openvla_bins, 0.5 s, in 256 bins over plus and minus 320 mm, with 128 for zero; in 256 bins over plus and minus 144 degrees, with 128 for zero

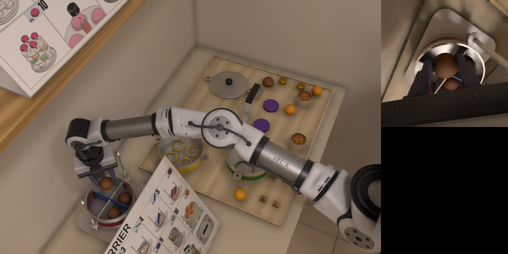R -252 155 1188, 10 61 78, 95 -30 10, 40. Base. Camera 1954, -5 -63 -78

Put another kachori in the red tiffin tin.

129 135 136 128 128 128 84 128 128 128
